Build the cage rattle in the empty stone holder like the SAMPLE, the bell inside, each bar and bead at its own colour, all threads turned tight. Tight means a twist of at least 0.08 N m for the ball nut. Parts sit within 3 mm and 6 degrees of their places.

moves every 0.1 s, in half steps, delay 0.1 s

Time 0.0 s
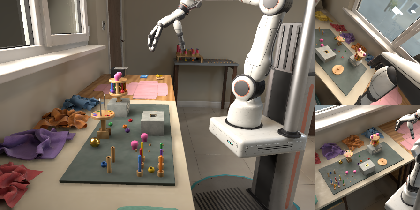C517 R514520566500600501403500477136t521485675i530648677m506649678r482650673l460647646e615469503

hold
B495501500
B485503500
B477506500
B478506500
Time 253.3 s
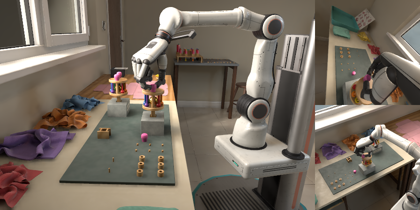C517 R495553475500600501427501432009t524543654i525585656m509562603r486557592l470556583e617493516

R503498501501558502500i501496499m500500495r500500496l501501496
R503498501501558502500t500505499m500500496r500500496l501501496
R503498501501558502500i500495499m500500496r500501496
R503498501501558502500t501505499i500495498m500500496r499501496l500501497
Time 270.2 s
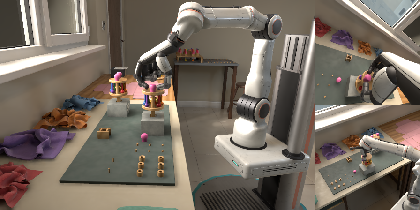C517 R496553475502600502407501536019t524538655i524595657m509562605r486558593l470555584e616493518

R500498500498432504500
R498498501497438502500
R498496501497440502500
R498496501497440502500
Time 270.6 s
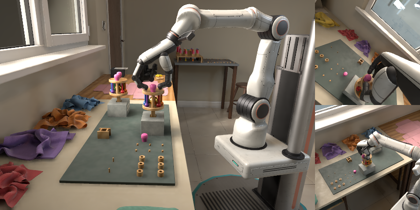C517 R496553475501600502401501485019t524538655i524595657m509562605r486557594l470555584e624494520

R498498501497442502500
R498500501497442502500
R498498501498442501500
R498498501497442499500
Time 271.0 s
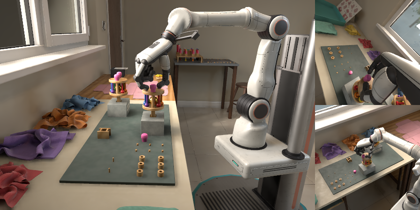C517 R496553475499600502417500445019t524538655i524595657m509562605r486557594l470555584e623493518

R499498498497440499500
R499498498497454499500t500505500i500494500
hold
R501500502i501494500
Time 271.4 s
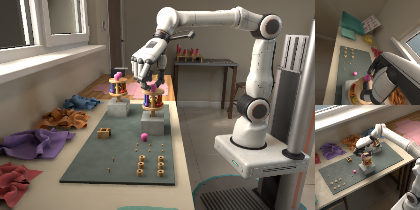C517 R495552475498600501442500419014t524541655i524592657m509562605r486557594l470555584e614493516

Ri501494499
R501500502499502498500t501502500i501494500
R501498502500504500500t500498499i500499499
R501498502500516500500t500500498i500498498m500500499r500500499l500500499
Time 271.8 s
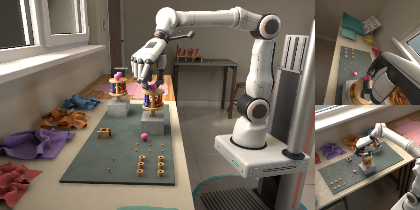C517 R495552475499600501441500419010t524543655i525586658m509562605r486557594l470555584e614493516

R501500502500534500500t500503498i500496497m500500495r500500496l501501496
R501498502500548500500t501505498
R503498501500556500500t501506499i501495499m500500495r500500496l501501496
R504498502501558502500m500500496r500500496l501501497
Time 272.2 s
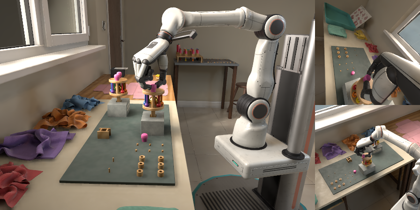C517 R495553475500600501422500438009t524543654i525585656m509562600r486557590l470556581e619493517

R504498502501558502500m500500496r499500496l501501497
R503500501501558502500m500500496r499501496l500501497
R503500501503558501500m500500496r500501496l500501497
R503500501503558501500m500500496r500501496l500501497
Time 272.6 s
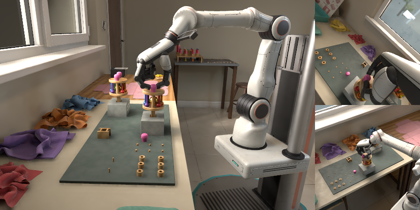C517 R496552475500600500403500477008t524544654i526585656m509562595r486558585l470558576e625494519

R501500502503560501500m500500496r500501496l500501497
R501500502503566501500
R503498501503570501500m500502498r499502498
R502498499502570499500
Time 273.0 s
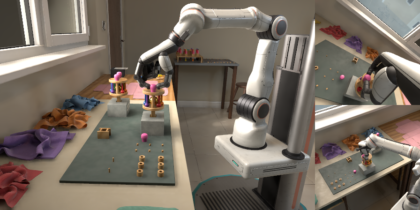C517 R496552475499600500403499523008t524544654i526585656m509562590r486559581l469559573e622493521

R502500499502572499500
R502500499503572498500
R502498499503570498500
R502500499503556498500
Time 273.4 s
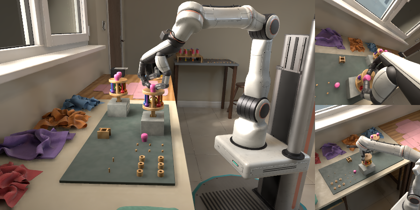C517 R497552475499600500428499570009t524544654i526585657m509564590r485560580l469559573e612493515

R502500499502540496500
R503500501501522497500
Rt501503499i500497499r500501499
R501498502t500501500i500499500r500500499
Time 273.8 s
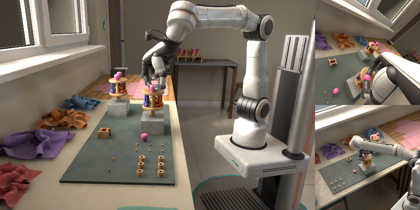C517 R497552475499600501448499586009t524544654i526585657m509564590r485560580l469559573e603493509

R501498502501496497500t500499500i500501500r500499500
Rt500499500i500501500r500499500
R501500502500488500500t500498500i500502500
R499500503500454500500t500497500i500503500r500501500
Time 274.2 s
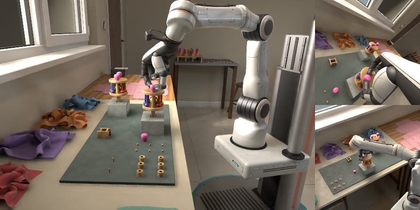C517 R497552475501600501446499584012t524542655i525587657m509564590r486559580l469559573e603494509

R499498503500420500500t500494500i499508500m500499503r500500502l500499502
R499496503498406501500t500497500m500499508r500499505l500499504
R499496503497404502500m500500508l500498504
R499498503497416502500t500501500m500500509r500498509l502496505
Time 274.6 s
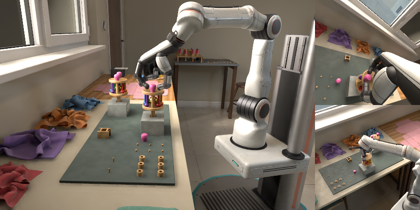C517 R496553475502600502408501540020t524538655i524594657m509563595r486559584l469558576e614493517

R499496503495430503500m500499507l501498505
R498498501495436503500m500499506r500499506l501499504
R498496501497440502500r500500503
R500498500497442502500r500500502l501500503
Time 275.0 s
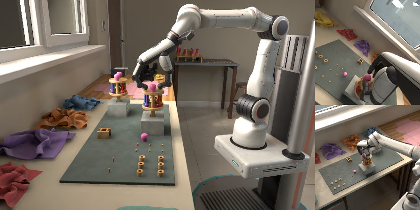C517 R496553475501600502401501488019t524538655i524595657m509562604r486557592l470555582e624494520

R500498500497444502500
R498498501498444501500
R498498501498442501500
R498498501496440501500
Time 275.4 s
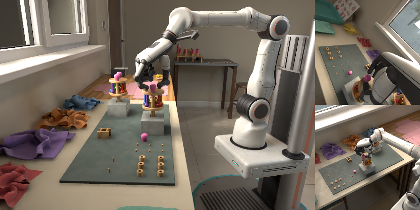C517 R496552475500600502415501448019t524538655i524595657m509562605r486557594l470555584e623493518

R500498500497440499500
R497498499497448499500t500504500i500495499
R499500498497472499500t501505500i501494499
R500500500i501495500
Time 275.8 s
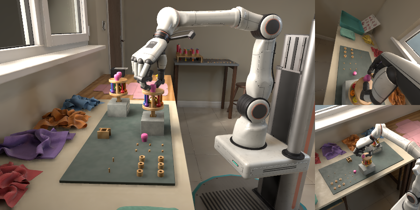C517 R495552475498600501442500419015t524541655i524592657m509562605r486557594l470555584e615493516

R503498501499502498500t500502500i500495500
R501498502499504498500i500495500
R501498502500504500500t500502500i501495500
R501500502500510500500t500499500i500499500
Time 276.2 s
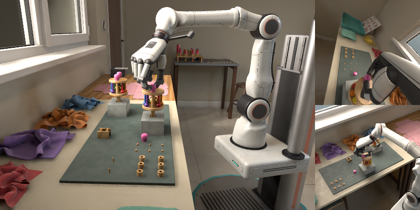C517 R495552475499600501441500419010t524543655i525587657m509562605r486557594l470555584e613493516

R501500502500528500500t500501499i500498499m500500499r500500499l500501499
R501500502500546500500t500504498i500496498m500500495r500500496l500501497
R504498502500554500500t501505498i501496498l501501496
R504498502501556502500t501506498i501495498m500500495r500500496l501501496
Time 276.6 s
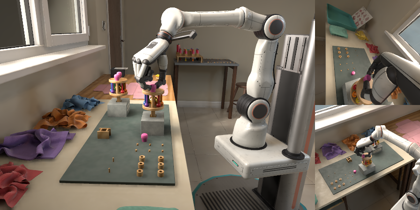C517 R495553475500600501423500436009t524544654i525586657m509562602r486557591l470556582e618493516

R504498502501558502500m500500496r500500496l501501496
R503498501501558502500m500500496r500500496
R503498501503558501500m500500496r500501496l500501497
R503498501503558501500m500500496r500501496l500501497
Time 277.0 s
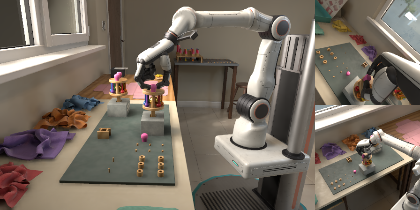C517 R496553475500600500403500474008t524544654i525585656m509562596r486557586l470557577e625494519

R501498502503558501500i501495498m500500496r499501496l500501497
R501498502503562501500m500500496r499501496l500501497
R500498500503568501500
R502498499503572501500m500502498r500502498l500501499
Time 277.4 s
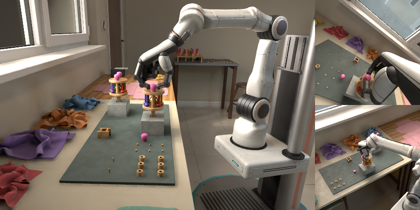C517 R496552475500600500402500519008t524544654i526585656m509562591r486558581l469559573e623493521

R502498499502572499500
R502498499502572499500
R502498499502572499500r499502499
R502498499503560498500
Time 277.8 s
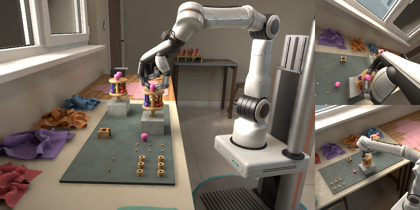C517 R496552475499600500426499567009t524544654i526586657m509564589r486560580l469559572e612493516

R502498499502544496500t501504499
R502498499501526497500t500502499i500498499r500499500
Rt500499500i500501500
R501498502502500499500t500499500
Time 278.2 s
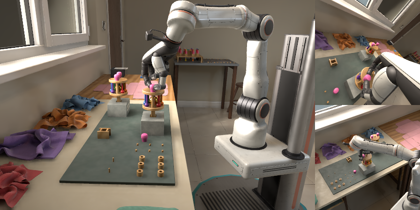C517 R497552474500600500447499585010t524544654i525586657m509564589r485560580l469560572e603493509

Rt500498500i500502500
Rt500498500i500502500
Rt500496500i499505500m500500501r500500501l500500501
Rt500496500i499506500m500499507r501497504l500500504
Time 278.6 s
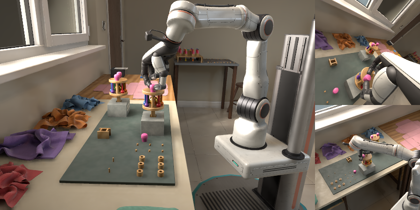C517 R497552475500600501447499585014t524541654i525589657m509564589r486560580l469559572e603493509

Rt500498500m500497510r500498509l501497507
Rm500498511r500499506l501498504
Rm500500508r500500504l501497505
R501498502499478498500r500500503l501498504
